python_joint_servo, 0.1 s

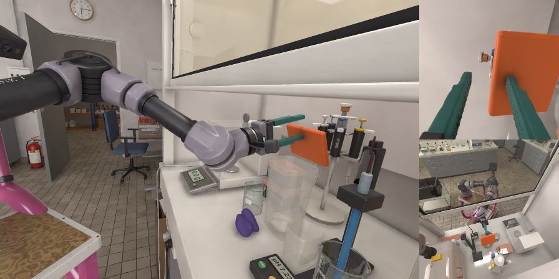R joints -105 70 -71 110 39 -65 -22, 672 532 326, 69 69 20, 14 14 -98, 45. Camera 656 -26 404, -39 89 -24, 91 42 6
arm.servo_j([-1.838, 1.225, -1.239, 1.920, 0.682, -1.137, -0.388])
arm.gripper.move(0.045)

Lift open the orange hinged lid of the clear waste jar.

arm.servo_j([-1.827, 1.228, -1.248, 1.895, 0.698, -1.136, -0.395])
